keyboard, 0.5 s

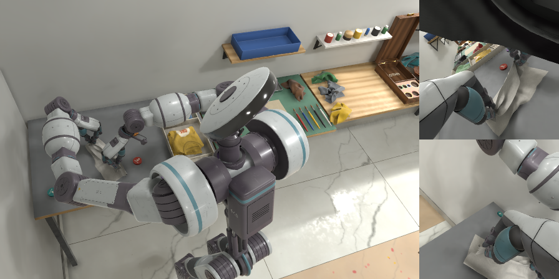R -292 1447 955, -1 100 0, -83 -1 -55, 0, tips 19 49 153, 32 63 155, 6 62 153. L -425 1456 1093, 0 100 -1, -97 -1 -26, 0, tips 22 -46 154, 31 -63 155, 6 -60 154. Base. Camera 1531, 8 78 61, 99 -10 0

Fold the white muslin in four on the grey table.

R> d16 r10 w15 q1 L> d26 r21 w22 q4
